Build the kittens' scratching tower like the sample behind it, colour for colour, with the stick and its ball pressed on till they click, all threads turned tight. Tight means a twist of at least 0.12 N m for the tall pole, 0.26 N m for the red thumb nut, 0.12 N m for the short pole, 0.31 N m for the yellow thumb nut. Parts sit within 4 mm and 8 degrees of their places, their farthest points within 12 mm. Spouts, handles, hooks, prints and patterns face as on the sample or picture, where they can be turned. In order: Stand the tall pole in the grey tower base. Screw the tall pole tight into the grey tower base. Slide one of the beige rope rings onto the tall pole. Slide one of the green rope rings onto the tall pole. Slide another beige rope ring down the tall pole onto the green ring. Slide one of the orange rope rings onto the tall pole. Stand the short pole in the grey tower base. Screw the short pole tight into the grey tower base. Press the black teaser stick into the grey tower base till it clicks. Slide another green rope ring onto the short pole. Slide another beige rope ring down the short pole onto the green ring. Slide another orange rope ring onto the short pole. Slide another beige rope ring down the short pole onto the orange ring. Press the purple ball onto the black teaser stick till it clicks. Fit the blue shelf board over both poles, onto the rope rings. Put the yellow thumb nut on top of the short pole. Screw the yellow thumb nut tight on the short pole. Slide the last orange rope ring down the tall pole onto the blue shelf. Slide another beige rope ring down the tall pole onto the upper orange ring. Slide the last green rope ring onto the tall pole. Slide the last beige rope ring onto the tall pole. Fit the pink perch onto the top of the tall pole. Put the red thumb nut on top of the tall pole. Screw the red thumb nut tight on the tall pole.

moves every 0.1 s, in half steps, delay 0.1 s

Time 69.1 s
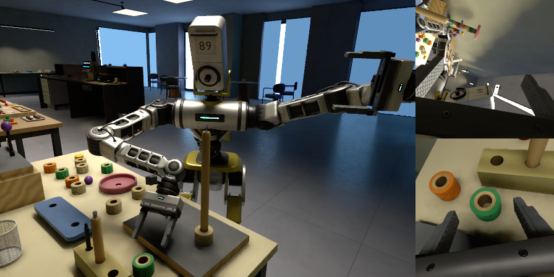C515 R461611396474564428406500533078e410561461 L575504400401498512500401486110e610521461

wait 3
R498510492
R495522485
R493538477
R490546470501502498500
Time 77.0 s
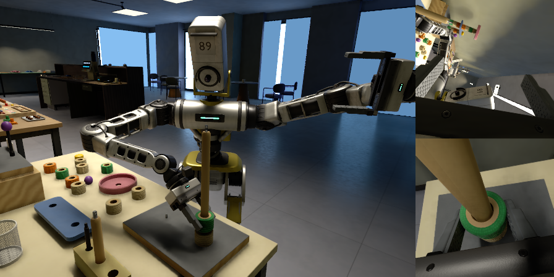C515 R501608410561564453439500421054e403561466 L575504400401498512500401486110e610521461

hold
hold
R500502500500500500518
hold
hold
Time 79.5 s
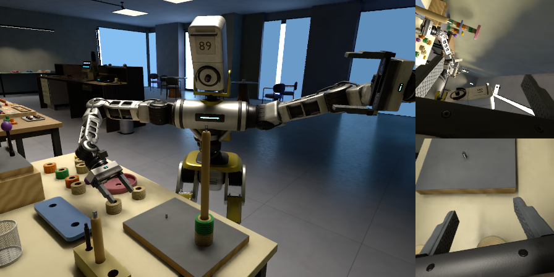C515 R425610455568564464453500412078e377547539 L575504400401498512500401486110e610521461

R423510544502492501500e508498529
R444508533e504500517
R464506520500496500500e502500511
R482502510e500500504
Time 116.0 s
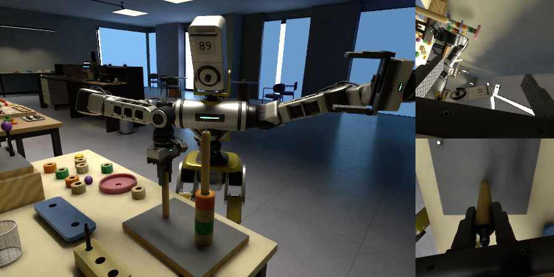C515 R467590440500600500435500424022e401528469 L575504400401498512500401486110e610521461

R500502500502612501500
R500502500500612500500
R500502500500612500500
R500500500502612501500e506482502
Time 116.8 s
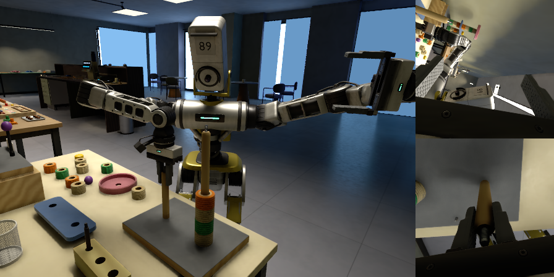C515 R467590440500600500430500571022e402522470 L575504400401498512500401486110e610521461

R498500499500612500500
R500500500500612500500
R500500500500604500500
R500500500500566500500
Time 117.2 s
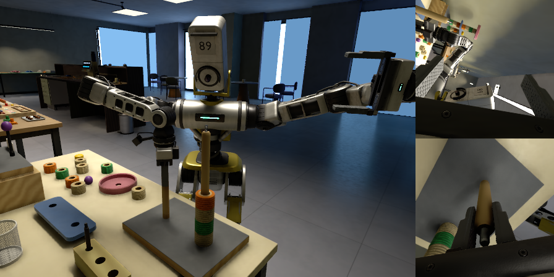C515 R467590440500600500503500600022e403519471 L575504400401498512500401486110e610521461

R500500500500524500500
hold
hold
R500500500500454500511
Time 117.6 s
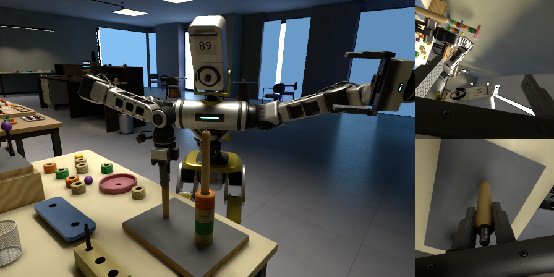C515 R467590440500600500514500599022e403518471 L575504400401498512500401486110e610521461

R500500500500408500500e497510498
R498500499500390500500
R500500500500388500500
R500500500500388500500
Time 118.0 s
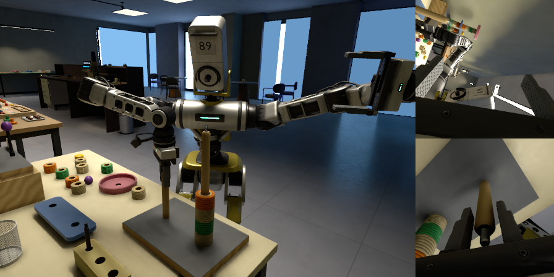C515 R466590440500600500452500588033e403520471 L575504400401498512500401486110e610521461

R500500500500388500500
R500500500500388500500e497512498
R500500500500388500500
R500500500500390500500
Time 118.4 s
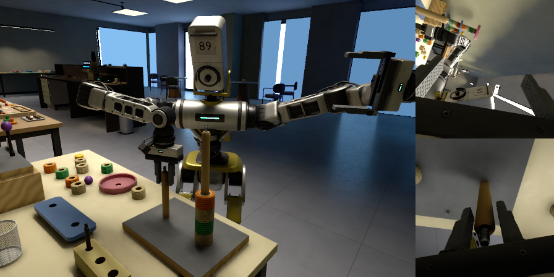C515 R466590440500600500403500524033e402524470 L575504400401498512500401486110e610521461

R500500500500390500500
R500502500500388500500e497512498
R500500500500388500500
R500500500500388500500
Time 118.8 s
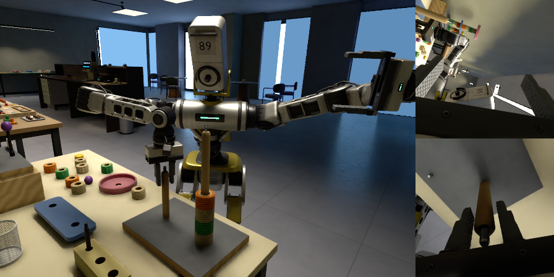C515 R466590440500600500416500445033e401527469 L575504400401498512500401486110e610521461

R500500500500388500500e498508499
R500500500500388500500
R500500500500388500500
R500500500501390498500
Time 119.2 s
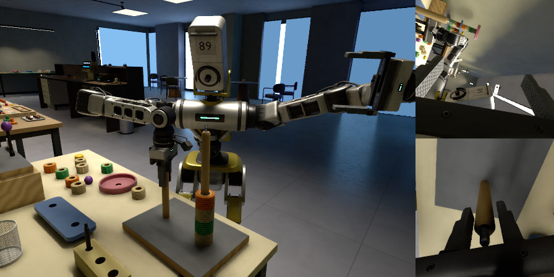C515 R467590440500600500484500401033e401529469 L575504400401498512500401486110e610521461

R500500500500390500500e498510499
R500500500500388500500
R500500500500388500500
R500500500500388500500e502508497
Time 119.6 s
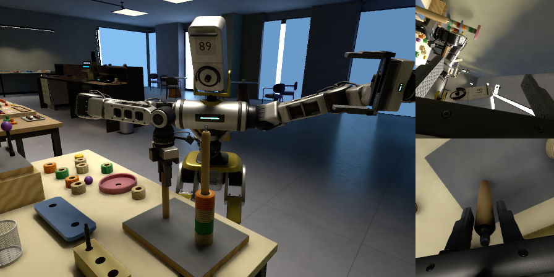C515 R467590440500600500570500428033e400533468 L575504400401498512500401486110e610521461

R500500500500388500500
R500500500500388500500
R500502500500388500500
R500500500500388500500e501504498
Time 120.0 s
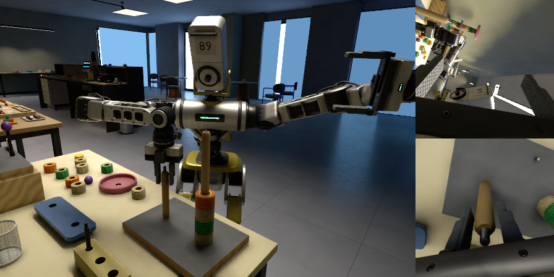C515 R466590440500600500600500492033e400535468 L575504400401498512500401486110e610521461

R500500500500388500500
R500500500500388500500
R500500500500396500500
R500500500500436500500
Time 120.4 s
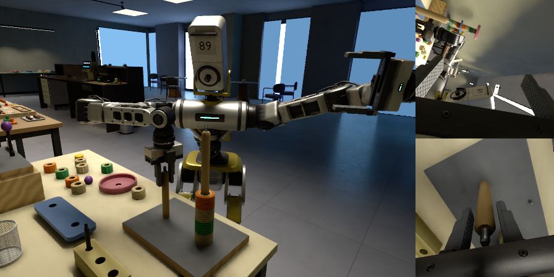C515 R466590440500600500573500568033e400537468 L575504400401498512500401486110e610521461

R500500500500476500500
hold
R500500500500500500483
hold
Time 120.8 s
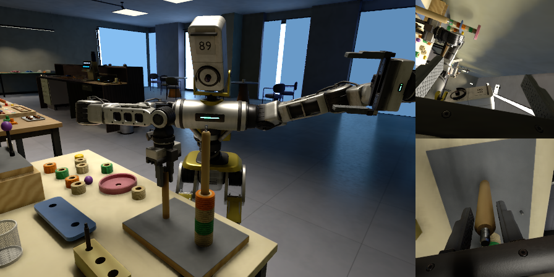C515 R466590440500600500558500581028e400538467 L575504400401498512500401486110e610521461

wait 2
R500500500500500500493
R500502500500500500504
R500502500500508500500
R500504500500546500500e502490501
R500504500500588500500
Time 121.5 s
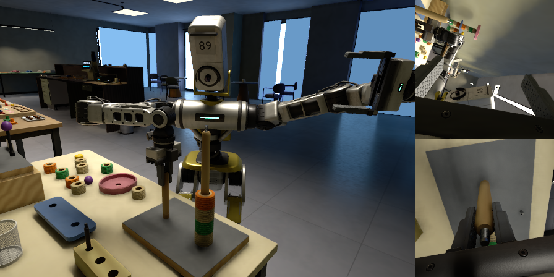C515 R467590440500600500563500577022e400537468 L575504400401498512500401486110e610521461

R500504500500608500500
R500504500500612500500
R500502500500612500500e502490501
R500502500500614500500
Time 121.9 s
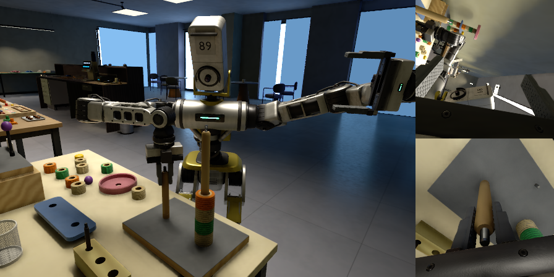C515 R467590440500600500598500521022e400536468 L575504400401498512500401486110e610521461

R500502500500614500500
R500502500500612500500e501486503
R500502500500610500500
R500502500500610500500
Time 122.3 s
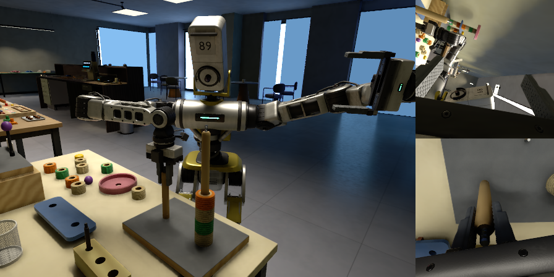C515 R467590440500600500581500441022e400533468 L575504400401498512500401486110e610521461

R500502500500612500500
R500502500500612500500
R500502500500612500500e504488500
R500502500500612500500
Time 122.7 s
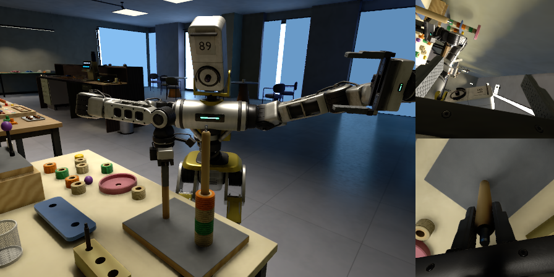C515 R467590440500600500512500401022e400532468 L575504400401498512500401486110e610521461

R500502500500612500500
R500502500500612500500e503486502
R500502500500612500500
R500502500500612500500
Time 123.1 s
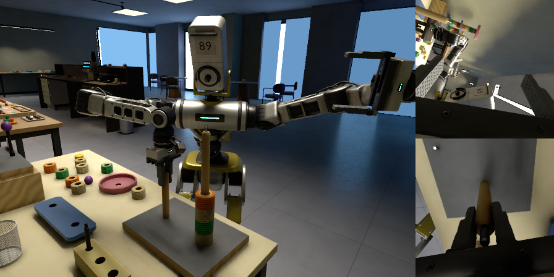C515 R467590440500600500435500424022e401529469 L575504400401498512500401486110e610521461

R500502500500612500500e503486502
R500502500500612500500
R500502500500612500500
R501502498500610500500e503484502
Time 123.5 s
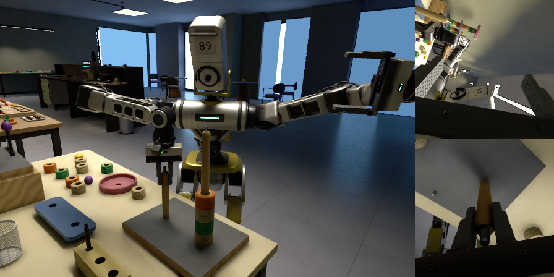C515 R467590440500600500400500507022e401525469 L575504400401498512500401486110e610521461

R501502498500610500500
R500502500500612500500
R500502500500612500500
R500500500500612500500e507480504
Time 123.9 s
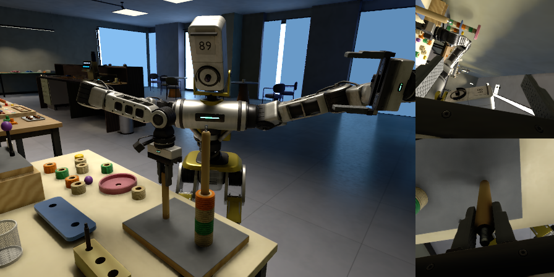C515 R467590440500600500430500571022e402523470 L575504400401498512500401486110e610521461

R500500500500612500500
R500500500500604500500
R500500500500566500500
R501500498500524500500
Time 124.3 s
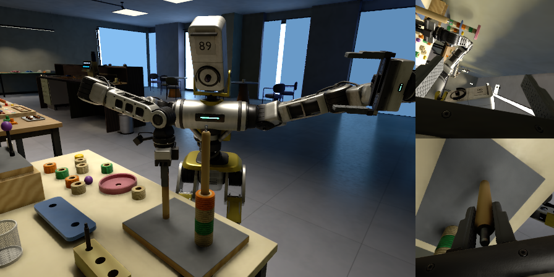C515 R467590440500600500503500600022e403519471 L575504400401498512500401486110e610521461

hold
hold
R500500500500454500511
R500500500500408500500
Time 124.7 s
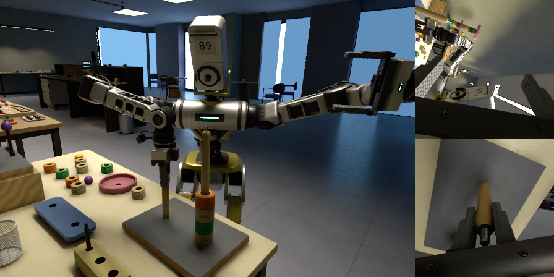C515 R467590440500600500514500599022e403519471 L575504400401498512500401486110e610521461

R500502500500390500500e495514497
R498500499500388500500
R498500499500388500500
R500500500500388500500
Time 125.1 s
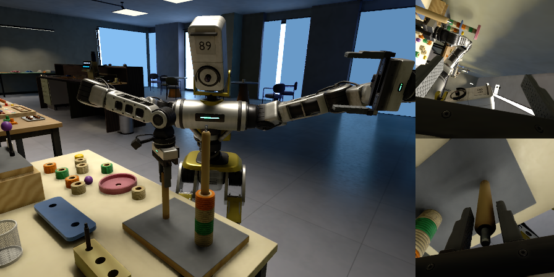C515 R466590440500600500435500576033e402523470 L575504400401498512500401486110e610521461

R500500500500388500500e497512498
R500500500500388500500
R500500500500388500500
R500500500500388500500
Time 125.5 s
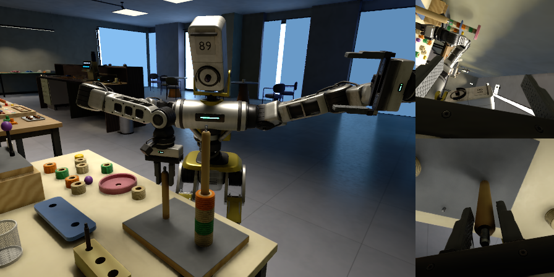C515 R466590440500600500400500503033e401526469 L575504400401498512500401486110e610521461

R500500500500390500500e498508499
R500502500500390500500
R500500500501388498500
R500500500501388498500
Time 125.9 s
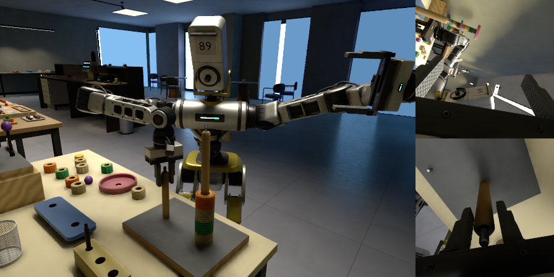C515 R466590440500600500423500437033e401528469 L575504400401498512500401486110e610521461

R500500500500388500500e498506499
R500500500500388500500
R500500500500388500500
R500500500500388500500
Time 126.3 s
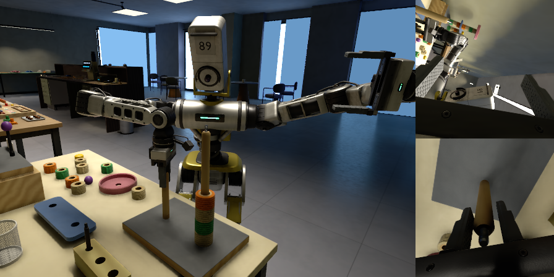C515 R466590440500600500495500400033e400530468 L575504400401498512500401486110e610521461

R500500500500388500500
R500500500500390500500e498508499
R500500500500390500500
R500500500500388500500
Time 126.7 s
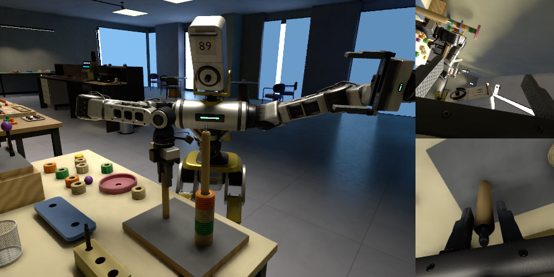C515 R466590440500600500570500428033e400533468 L575504400401498512500401486110e610521461

R500502500500388500500e498510499
R500500500501388498500
R500500500500388500500
R500500500500388500500e501506498
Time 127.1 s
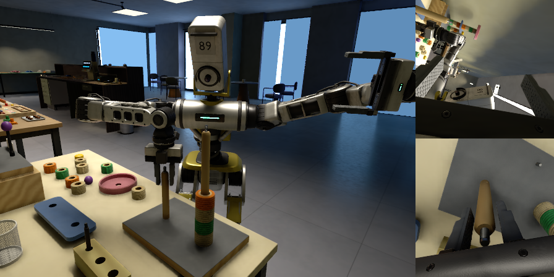C515 R466590440500600500600500503033e400535468 L575504400401498512500401486110e610521461

R502500501500388500500
R500500500500396500500
R500500500500434500500
R500500500500476500500
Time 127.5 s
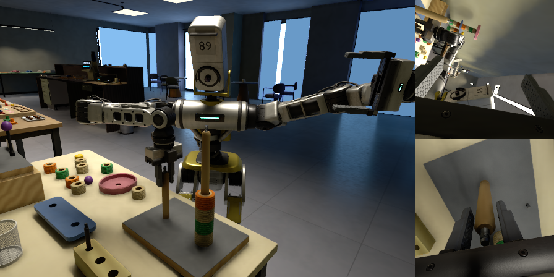C515 R466590440500600500562500579033e400538467 L575504400401498512500401486110e610521461

hold
R500500500500500500483
hold
hold
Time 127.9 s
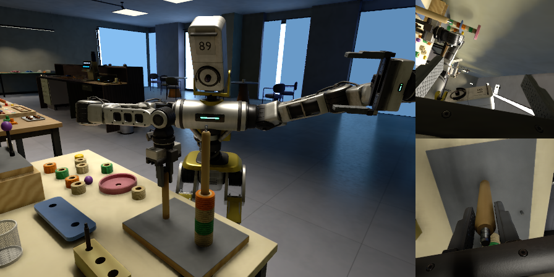C515 R467590440500600500558500581022e400538467 L575504400401498512500401486110e610521461

hold
R500500500500502500493
R500502500500502500504
R500502500500508500500
R498504499500546500500e502490501
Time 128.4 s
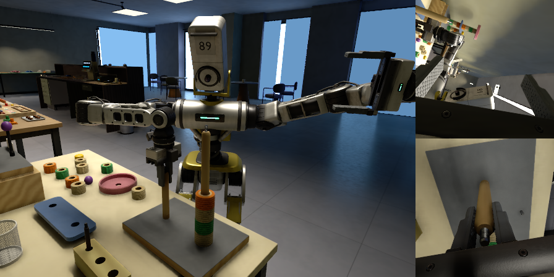C515 R467590440500600500559500581022e400538467 L575504400401498512500401486110e610521461

R498504499500586500500
R500504500500608500500
R500502500500612500500
R500502500500612500500
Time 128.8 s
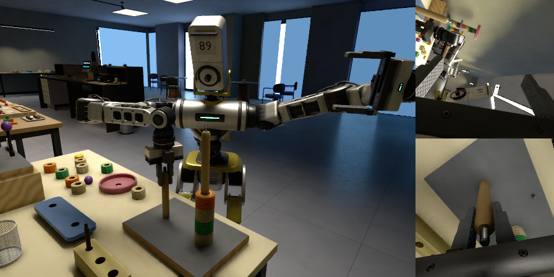C515 R467590440500600500592500540022e400536468 L575504400401498512500401486110e610521461

R500502500500612500500e501486503
R500502500500612500500
R500502500500612500500
R500502500500612500500
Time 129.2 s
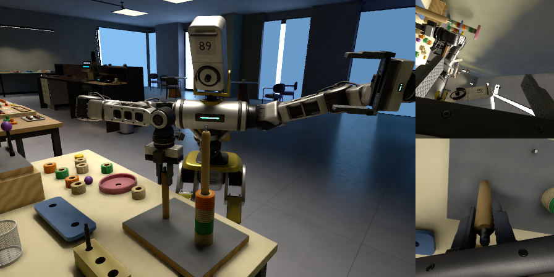C515 R467590440500600500592500460022e400534468 L575504400401498512500401486110e610521461

R500502500500612500500
R500502500500612500500e501486503
R500502500500612500500
R501502498500612500500
